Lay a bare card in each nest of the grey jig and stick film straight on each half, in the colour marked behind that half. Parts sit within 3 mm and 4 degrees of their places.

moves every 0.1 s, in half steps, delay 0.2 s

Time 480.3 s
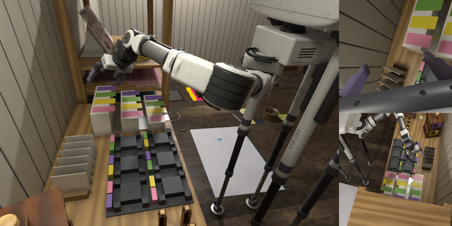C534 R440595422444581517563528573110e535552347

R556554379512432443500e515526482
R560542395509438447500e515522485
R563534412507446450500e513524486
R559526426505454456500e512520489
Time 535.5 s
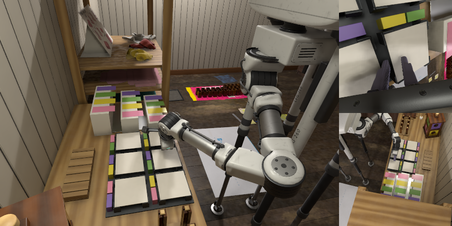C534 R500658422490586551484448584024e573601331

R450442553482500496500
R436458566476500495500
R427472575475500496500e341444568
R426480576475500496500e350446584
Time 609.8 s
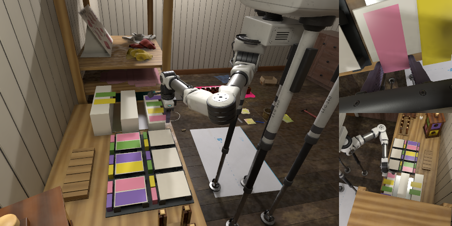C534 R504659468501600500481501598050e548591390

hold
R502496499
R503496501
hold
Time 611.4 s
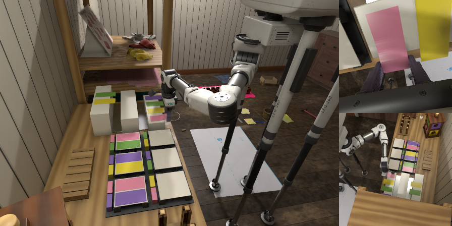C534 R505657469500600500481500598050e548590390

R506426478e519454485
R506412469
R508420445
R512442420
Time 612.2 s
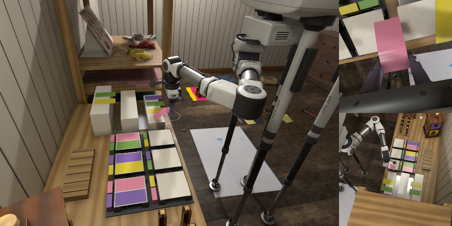C534 R507636449500600500481500598050e564579382

R517508387
R517512387e589504496
R517514387e576498501
R517514387e571498504
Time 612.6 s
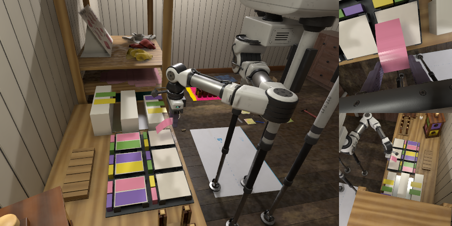C534 R511637427500600500481500598050e585579378

R517516387e565506505
R517512387e554502506
R518518389e545508507
R515514388e538506506
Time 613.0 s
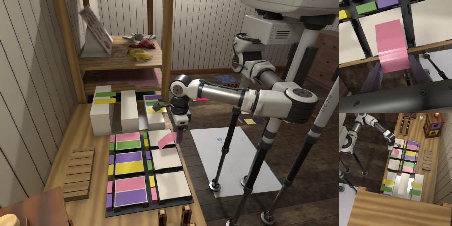C534 R515640402500600500481500598050e603580379

R515516388e528502505
R518520389e518504504
R516520394498500501500e518506504
R515522404e508508502
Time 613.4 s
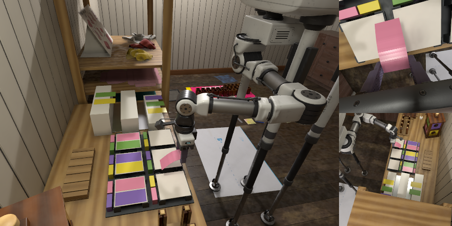C534 R518643382500600501481500598050e608581380

R512524422
R507522443
R502514471
hold
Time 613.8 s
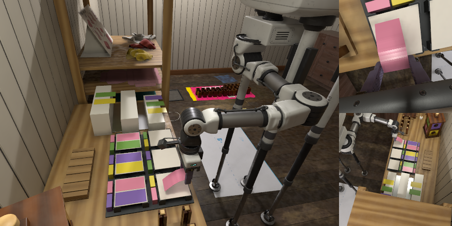C534 R520648365500600501481499598050e610582381

R500500500
hold
hold
R502524503
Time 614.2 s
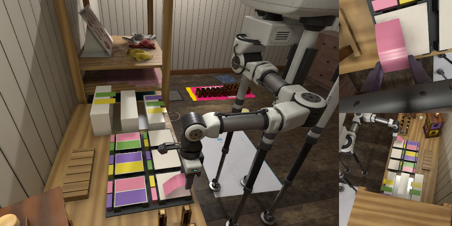C534 R521649362500600500481500598050e609583381

R503546505
R503558505
R501550502e497522502
R500534500e498510501
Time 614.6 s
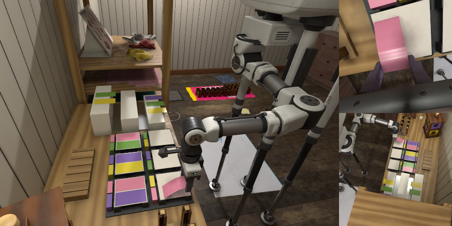C534 R521655363500600500481500598050e609586381

R500516500498500501512
hold
R500500500500500500500
hold
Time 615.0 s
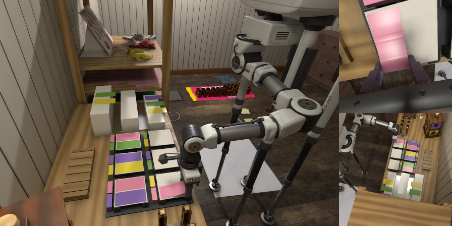C534 R521661363500600500481500598050e609589381

hold
hold
R500498500
R498492505
R498484513503500501500
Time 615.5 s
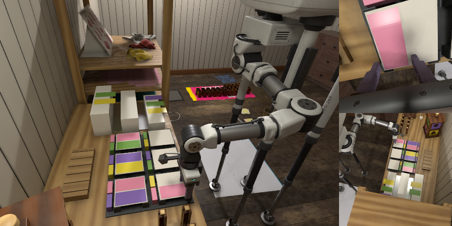C534 R521661363500600500481500598062e609589381

R497486527505500502500
R495492537510500501500
R494504538510500501500
R496510530507500501500
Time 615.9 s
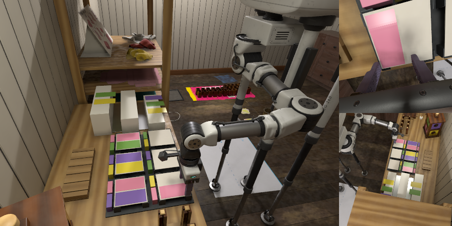C534 R521658367499600502481498598062e610589381

R499514519
R497514506
R483510498
R467506494
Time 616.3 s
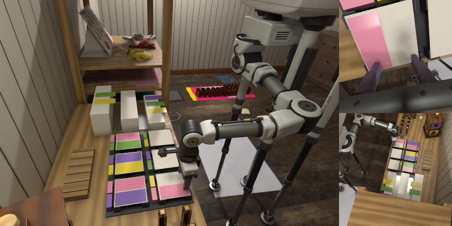C534 R520660372499600506481494598062e610591382

R444504490e447502491
R426504487e432498490
R419504486e422498491
R423504486
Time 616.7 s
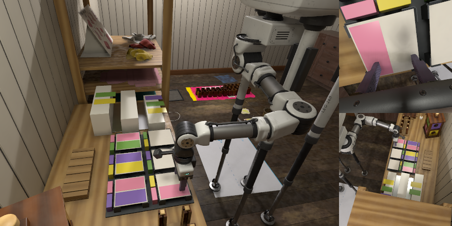C534 R513661370500600506480494598062e600591380

R449504492
R476504495
hold
hold
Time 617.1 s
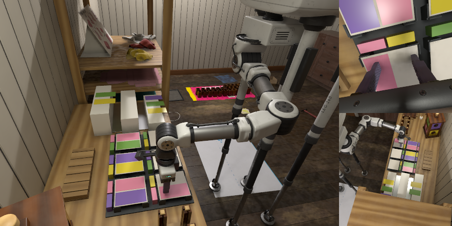C534 R501661368500600506480494598062e590591379

hold
R499480510
R499458523
R500442546
R502442570e510472497
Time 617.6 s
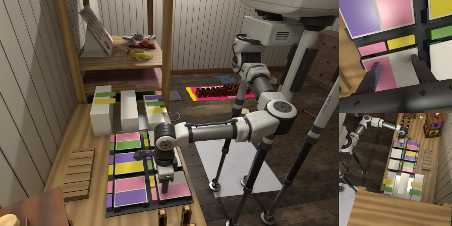C534 R500658369499600506481494598062e590590379

R502460593e508478498
R501478607497500499500e499484498
R499494617e488498500
R499496617e484504500
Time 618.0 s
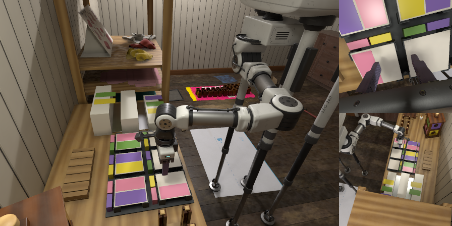C534 R501649381499600506481494598062e592586379

R500500615e473504501
R501504616500500500500
R499506617
R499508617499500498500
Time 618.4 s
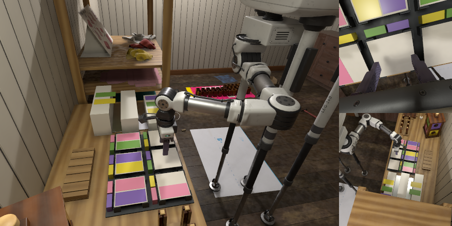C534 R501648407499600504481496598062e587586379

R501508616e439508506
R501508616e432508510
R500506615500500500500e427506513
R498506616e416512522
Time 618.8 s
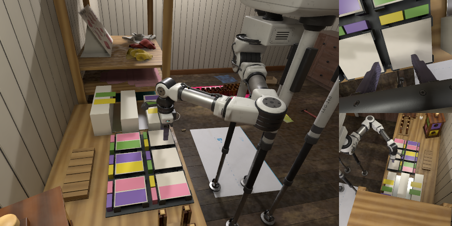C534 R501649430500600503481497598062e576588380

R499508617497500499500
R499508617
R501508616
R500506615
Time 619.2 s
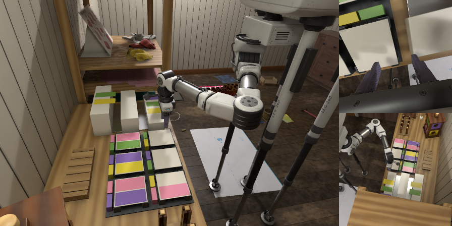C534 R501651453500600501481499598062e558591385

R498508611500500500500e404510554
R499508604e410508557
R500508582
R500506562500502500500
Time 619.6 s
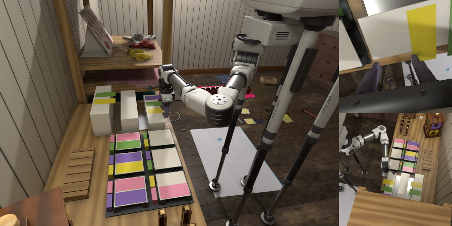C534 R501652473500600501481499598062e544593393

R500504532
R501500513500500500500
hold
R500500500
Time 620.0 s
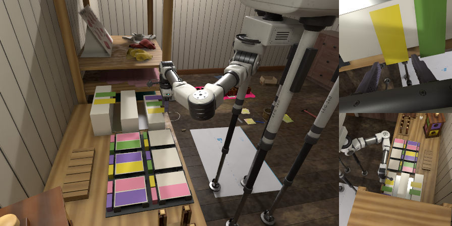C534 R501653487500600500481500598062e532595401

hold
hold
R499514498
R497528499
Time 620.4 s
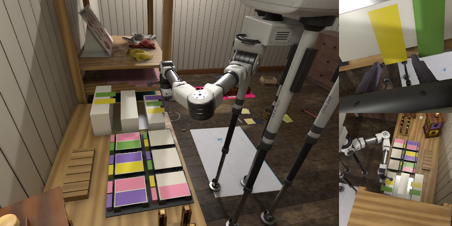C534 R501653487500600500481500598062e532595401

R496534500
R495526498
R495514498
hold
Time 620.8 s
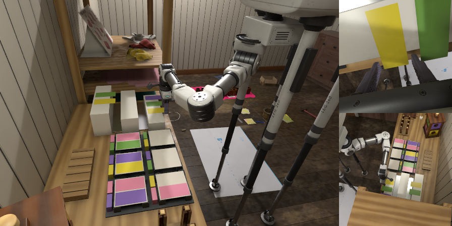C534 R500658487500600500481500598062e533598402

R500502500
R500500500499500498484
hold
R500500500
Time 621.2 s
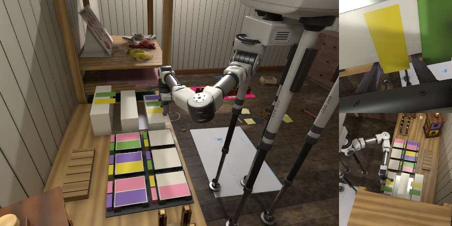C534 R500659486500600500481500598062e533598402

hold
hold
hold
R502498499
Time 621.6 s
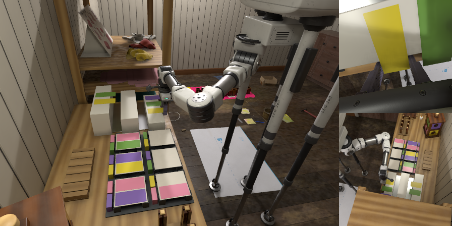C534 R500659487500600500481500598050e533598402

R502494499500500500495
R502488499
R500486500
hold
R502494499
hold
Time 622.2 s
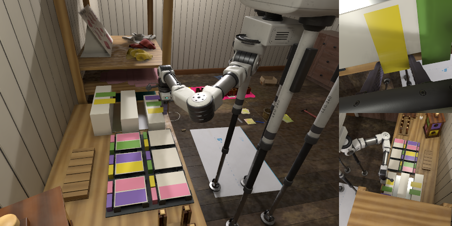C534 R500658487501600500481500598050e532598402

R503496501
R504496500
hold
R503500501
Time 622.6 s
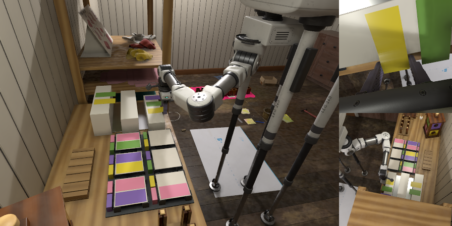C534 R500658487500600500481500598050e533598402

hold
R503498501
hold
hold
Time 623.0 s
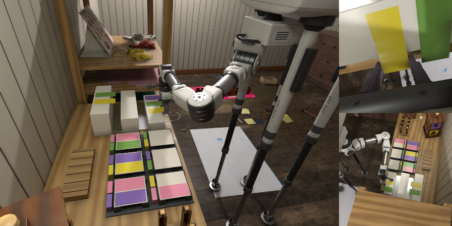C534 R501658487500600500481500598050e533598402

hold
hold
R502478495
R502452487e505470488
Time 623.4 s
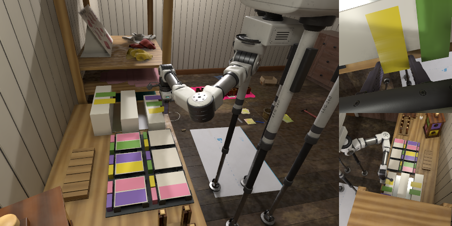C534 R501657487500600500481500598050e533598402

R505422476
R505410468
R511420441500502500500
R516444413
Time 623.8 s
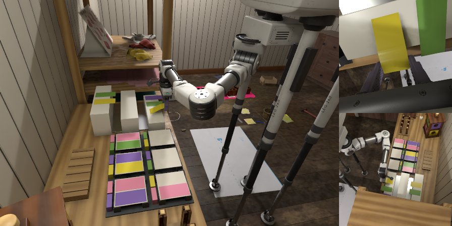C534 R501646484500600500481500598050e535591398

R518468393e601480434
R519486386e609486441
R518498385e612494451
R520504384e618498457
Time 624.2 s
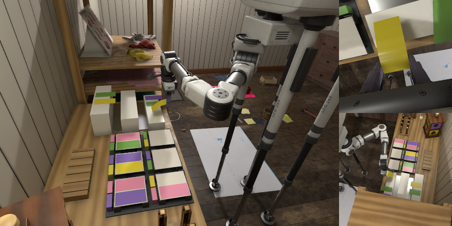C534 R504637469500600500482500598050e547587390

R520508384
R520512384
R518514385
R518514385e600502490
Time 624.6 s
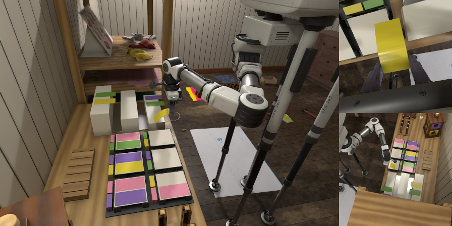C534 R508637443500600501482500598050e576587380

R518514385498500501500e588496497
R518514385e582496500
R518516385e573498503
R518516385
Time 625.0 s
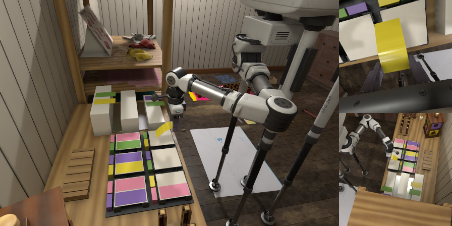C534 R512640420500600500482500598050e594587379

R518516385
R519516386
R519520391e538500506
R517524399e528500505
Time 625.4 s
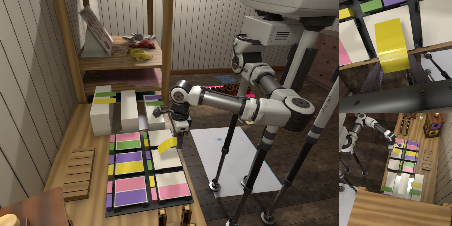C534 R515643400500600501482500598050e603588380

R512524420e518502504
R507522443
R504514470498498501500
hold
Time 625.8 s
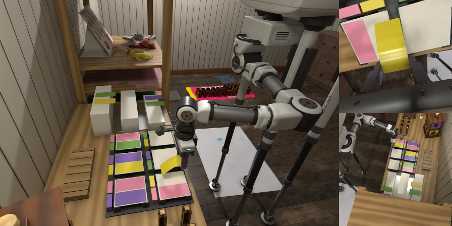C534 R518647380500600501482499598050e608588381

hold
hold
R500500500
R500504500
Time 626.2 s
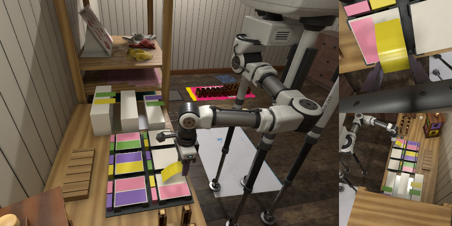C534 R518649376500600500481500598050e609589381

R499522498
R497544499
R497554499
R498550501
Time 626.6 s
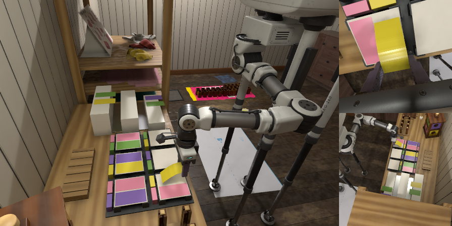C534 R518652376500600500481500598050e609590381

R500532500
R500516500500502500512
hold
R500502500
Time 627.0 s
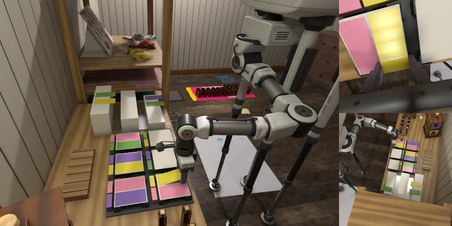C534 R518660376500600500481500598050e608595382

hold
hold
hold
R500498500
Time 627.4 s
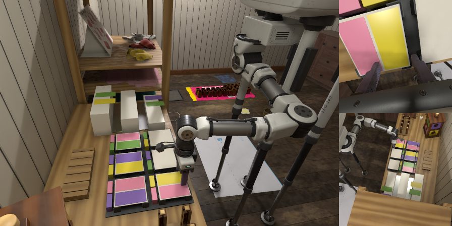C534 R518661376500600500482500598062e608595382

R502492495499500498500e498486497
R503484489497500499500
R507484475495500498500
R510492465492498498500
R511502462490498499500
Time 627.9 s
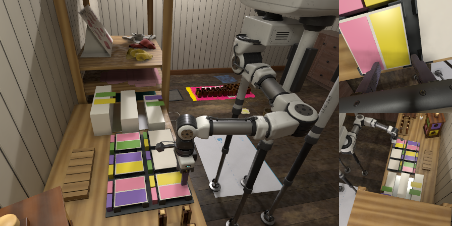C534 R518659375501600499482501598062e608593382

R510510469493500499500
R506514483
R498516492497500499500
R484510495
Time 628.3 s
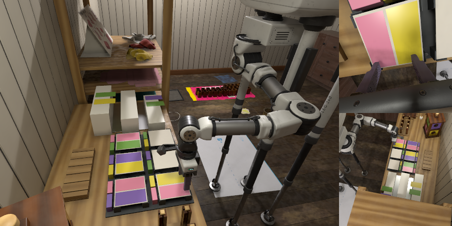C534 R521659368502600494481506598062e610593382

R467504494
R441506489e444498490
R426506487e428500490
R418504484e420502492
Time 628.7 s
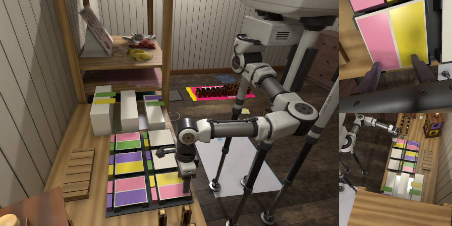C534 R517660367502600494482507598062e604593381

R423504486e426502495
R448504490e451500498
R476504495e479502500
Re500498500
